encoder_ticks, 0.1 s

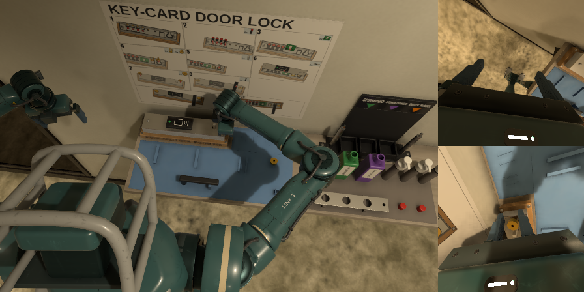R joints 90 40 -96 98 -101 78 -31, 518 -178 73, 20 -1 -98, -98 0 -20, 29. L joints 109 68 -102 112 -86 90 -122, 427 323 161, 9 2 -100, 25 -97 0, 110. Torso joints 369. Base. Camera -27 -214 1034, 44 5 -90, 12 -99 0
3073,2508,953,3158,901,2939,1696,29,3285,2826,893,3322,1072,3072,657,110,369,0,0,2048

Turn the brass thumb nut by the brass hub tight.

3070,2455,957,3128,900,2947,1718,29,3284,2826,892,3320,1072,3071,655,110,369,0,0,2048
